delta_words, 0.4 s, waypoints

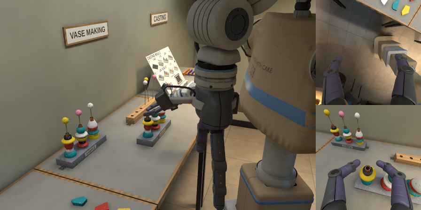R -49 486 1121, -87 47 17, 19 0 98, 39, tips 0 -28 146, 0 27 147. L 82 270 379, 0 100 0, -3 0 100, 126, tips 0 75 146, 0 -74 147. Base. Camera 640, 0 38 93, 100 1 0

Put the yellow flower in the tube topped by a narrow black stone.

R left 5 up 18 away 2 tipaway 1 tipleft 6 open 1t500500500i500499500 L right 0 tipaway 0 B500500500
